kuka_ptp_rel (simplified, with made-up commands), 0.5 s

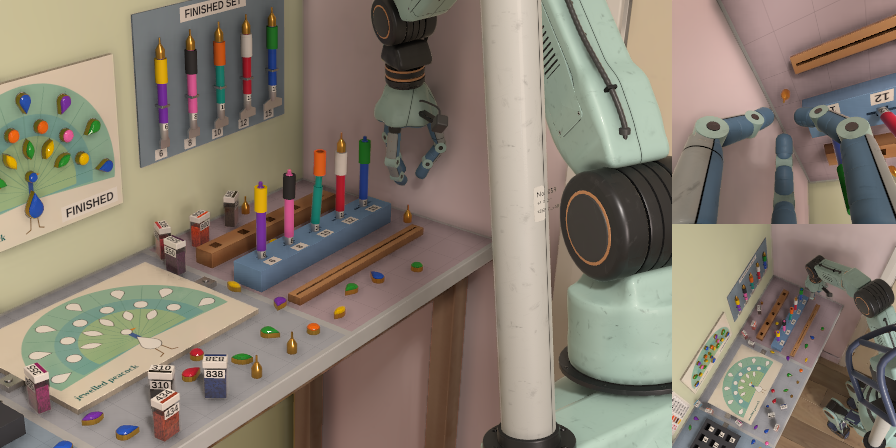R joints 12 28 91 -6 47 -64, 516 -139 90, 5 -12 -99, 57 82 -7, 23, tips 0 -20 147, 17 10 146, -17 10 147. Torso joints 209. Camera -739 886 733, 74 -53 -41, -57 -82 2

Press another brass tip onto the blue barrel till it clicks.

PTP_REL {A1 0.47, A2 4.04, A3 -1.07, A4 0.07, A5 -2.13, A6 4.07}
